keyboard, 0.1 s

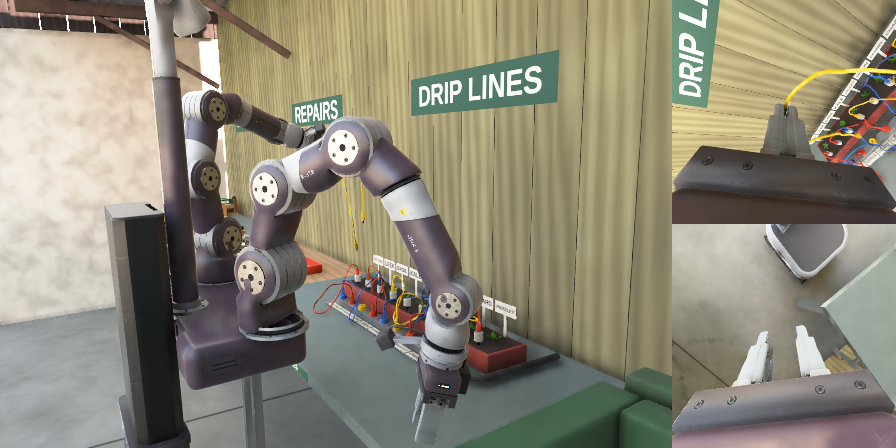R 123 455 726, -20 97 11, 6 -10 99, 32. L 22 48 1535, 84 32 43, -19 93 -32, 4. Base. Camera 636, -1 17 99, 100 4 0

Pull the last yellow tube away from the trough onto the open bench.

L> x4
